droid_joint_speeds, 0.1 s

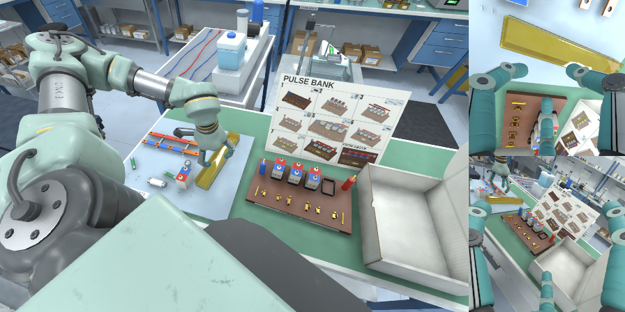R joints -12 33 58 140 -87 99 -142, 279 -276 332, 52 84 -12, 84 -53 -11, 142, tips 0 -82 147, 71 41 147, -71 41 147. L joints 104 73 -121 135 -135 88 104, 360 351 129, 14 6 -99, 42 90 11, 57, tips 0 36 146, 31 -18 147, -32 -18 147. Torso joints 449. Base. Head 39 51. Camera 83 48 628, 49 39 -78, 62 -78 0

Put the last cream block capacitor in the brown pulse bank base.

[0.01, 0.01, 0.00, 0.00, 0.00, 0.00, 0.01, 0.00, 0.000, 0.000, 0.000, 0.000, 0.000, 0.000, 0.000, 0.000, 0.000, 0.03, 0.70, -0.02, 0.07, 0.09, 0.29, -0.29, 0.60, 0.000, 0.000, 0.000, 0.000, 0.000, 0.000, 0.000, 0.000, 0.000, -0.003, 0.000, 0.000, 0.00, 0.00, 0.00]
